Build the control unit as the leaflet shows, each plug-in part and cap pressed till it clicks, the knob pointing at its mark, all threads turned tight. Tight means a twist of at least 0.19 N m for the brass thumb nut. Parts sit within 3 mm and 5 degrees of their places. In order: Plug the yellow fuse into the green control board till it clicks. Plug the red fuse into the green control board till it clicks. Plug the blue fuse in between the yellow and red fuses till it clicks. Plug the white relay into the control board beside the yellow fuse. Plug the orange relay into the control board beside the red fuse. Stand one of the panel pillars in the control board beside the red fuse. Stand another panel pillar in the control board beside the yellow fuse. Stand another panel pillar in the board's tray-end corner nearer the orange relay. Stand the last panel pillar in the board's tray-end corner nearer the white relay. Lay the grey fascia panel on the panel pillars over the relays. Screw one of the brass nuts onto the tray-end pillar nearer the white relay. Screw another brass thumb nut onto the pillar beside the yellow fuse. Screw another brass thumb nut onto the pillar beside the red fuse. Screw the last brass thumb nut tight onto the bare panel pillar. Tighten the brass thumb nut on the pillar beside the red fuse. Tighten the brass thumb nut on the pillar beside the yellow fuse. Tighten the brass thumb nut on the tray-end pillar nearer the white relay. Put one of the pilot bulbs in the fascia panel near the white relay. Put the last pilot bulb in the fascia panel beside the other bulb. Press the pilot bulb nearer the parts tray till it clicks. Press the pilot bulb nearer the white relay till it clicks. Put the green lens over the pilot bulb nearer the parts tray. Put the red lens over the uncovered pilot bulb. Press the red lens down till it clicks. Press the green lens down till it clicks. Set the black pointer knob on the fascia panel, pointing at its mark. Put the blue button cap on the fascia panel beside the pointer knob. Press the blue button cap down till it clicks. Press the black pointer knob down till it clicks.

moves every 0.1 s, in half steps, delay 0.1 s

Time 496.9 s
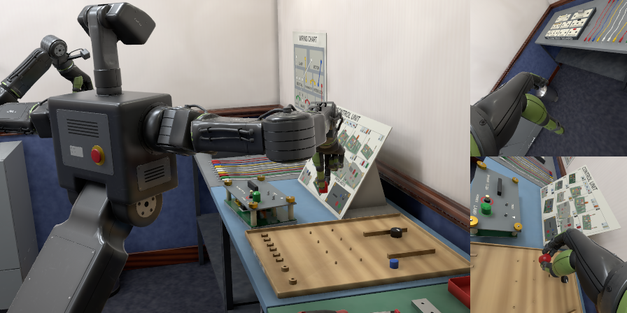C514 R551603590500600501525499597014t515532625i524560626m506562626r490543556l478542551e524552494 L367562712500600500469500405096t515512623i521394624m504394625r487393622l472396602e311561654

R447498545502462500500
R449498545500462500500
R449498545500462500500
R446498546502462500500
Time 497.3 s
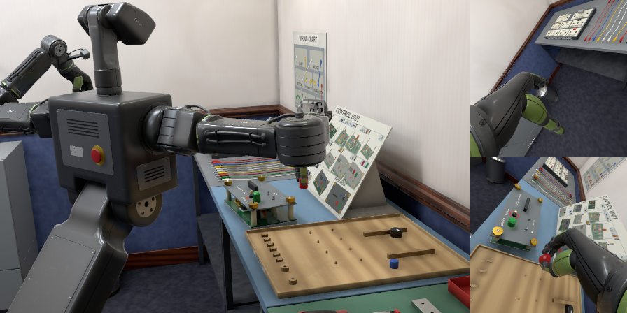C514 R540602600501600501497499600014t515532625i524560626m506562626r490543556l478542551e530556501 L367562712500600500469500405096t515512623i521394624m504394625r487393622l472396602e311561654

R447500545500464502500
R447500545500464500500
R449498545502462500500e531518561
R447498545502462500500t501515495m500492496e529516565
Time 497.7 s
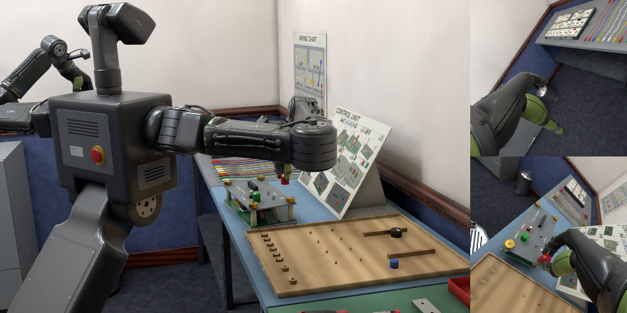C514 R528602610501600501470499595014t515532625i524560626m506562626r490543556l478542551e538561512 L367562712500600500469500405096t515512623i521394624m504394625r487393622l472396602e311561654

R447498545500464500500e528516571
R447500545500464500500
R449502543500462500500
R449508541500464500500
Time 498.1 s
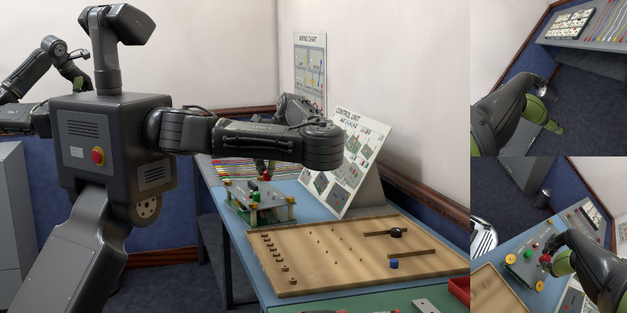C514 R516602619501600502444499583014t515532625i524560626m506562625r490543556l478542551e544565527 L367562712500600500469500405096t515512623i521394624m504394625r487393622l472396602e311561654

R458524534500470500500
R470538524502478500500
R484538512502490500500
R496530501
